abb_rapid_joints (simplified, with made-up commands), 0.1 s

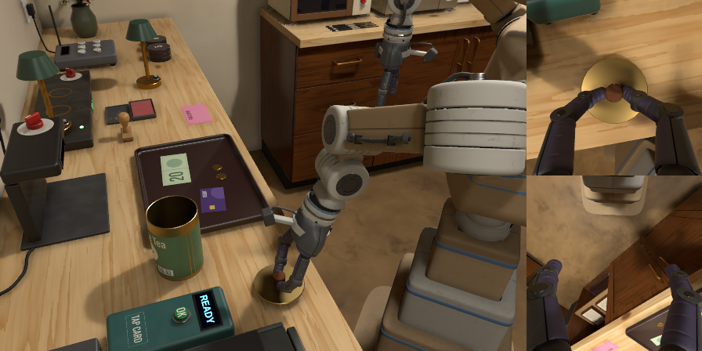R joints 131 -11 -89 88 -84 38 102, 283 14 172, 0 0 -100, 0 100 0, 126, tips 0 -74 146, 0 74 147. L joints -20 119 8 131 -59 -12 -92, 333 484 29, 30 21 -93, 59 -81 1, 15, tips 0 16 145, 0 -15 146. Torso joints 473. Camera 131 963 622, 36 -73 -58, -90 -44 0
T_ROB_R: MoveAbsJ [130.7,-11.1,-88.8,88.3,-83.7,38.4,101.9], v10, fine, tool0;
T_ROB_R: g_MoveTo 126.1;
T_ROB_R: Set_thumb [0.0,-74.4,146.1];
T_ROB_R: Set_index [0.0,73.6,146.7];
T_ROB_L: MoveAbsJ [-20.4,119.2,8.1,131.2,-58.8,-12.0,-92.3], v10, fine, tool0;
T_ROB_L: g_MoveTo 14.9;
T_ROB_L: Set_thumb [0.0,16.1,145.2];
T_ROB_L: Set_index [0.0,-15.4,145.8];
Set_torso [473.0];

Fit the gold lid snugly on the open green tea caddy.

T_ROB_R: MoveAbsJ [130.7,-11.0,-88.8,88.4,-83.7,38.4,101.9], v10, fine, tool0;
T_ROB_L: MoveAbsJ [-17.4,120.1,8.2,131.4,-60.2,-9.2,-92.0], v150, fine, tool0;
T_ROB_L: g_MoveTo 0.0;
T_ROB_L: Set_thumb [0.0,-11.7,129.7];
T_ROB_L: Set_index [0.0,22.9,121.6];
